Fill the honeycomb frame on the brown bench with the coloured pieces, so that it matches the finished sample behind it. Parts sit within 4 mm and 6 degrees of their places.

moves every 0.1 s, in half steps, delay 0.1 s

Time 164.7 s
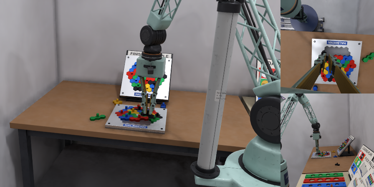C520 R516634566500600500402500519011e556449519

R501508502
R501510502
R500512500
R500512500
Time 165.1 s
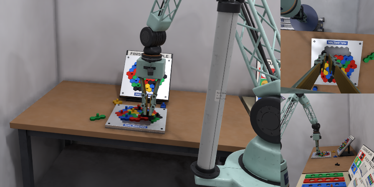C520 R516635567500600500402500519011e556449520

R500512500
R500512500
R500512500
R500512500
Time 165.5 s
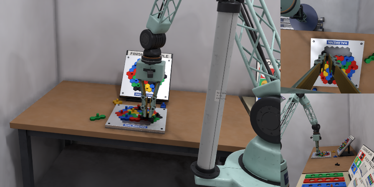C520 R516638567500600500402500519011e554451522

R500512500
R500510500
R500510500
R500510500
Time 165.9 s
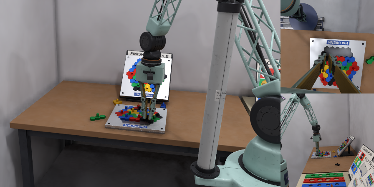C520 R516640567500600500402500519011e553452523

R501510502
R501506502
R500504500
R500502500
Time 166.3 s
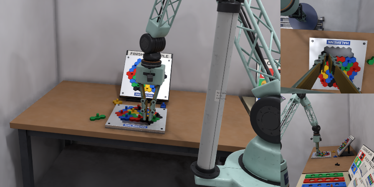C520 R516642567500600500402500519011e552453525

hold
hold
R500502500500500500510
R500502500500500500508
